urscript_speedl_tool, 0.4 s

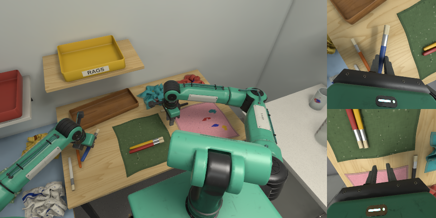R 38 849 684, 0 100 0, -38 0 92, 27. L -336 848 540, 6 95 30, 98 0 -21, 15. Base. Camera 921, 0 74 67, 100 -1 0

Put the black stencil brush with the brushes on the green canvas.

speedl(in_tool([-0.083, 0.052, 0.002, 0.00, 0.00, 0.00]), a=5) # right
rq_move(192) # right
speedl(in_tool([0.050, 0.114, 0.013, -0.20, 0.00, 0.58]), a=5) # left
rq_move(255) # left
set_base([0.000, 0.000, 0.000])
